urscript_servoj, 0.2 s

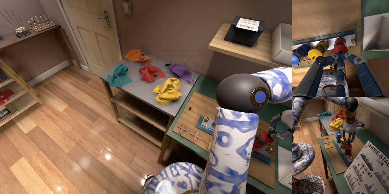R joints -36 44 -85 99 44 79 73, 470 -150 179, 0 -1 -100, -65 -76 1, 0, tips 0 -7 147, 7 4 147, -7 4 147. Torso joints 464. Base. Camera 4 192 682, 53 34 -78, 54 -84 0
servoj([-0.6226, 0.7697, -1.4766, 1.7322, 0.7722, 1.3847, 1.2819])
rq_move(255)
set_thumb([0.000, -0.007, 0.147])
set_index([0.007, 0.004, 0.147])
set_middle([-0.007, 0.004, 0.147])
set_torso([0.464])
set_base([0.000, 0.000, 0.0000])

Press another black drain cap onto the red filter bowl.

servoj([-0.6149, 0.7800, -1.4592, 1.7448, 0.7840, 1.3660, 1.2759])
set_thumb([0.000, -0.002, 0.145])
set_index([0.001, 0.000, 0.144])
set_middle([-0.001, 0.000, 0.144])
set_base([0.000, 0.000, 0.0001])
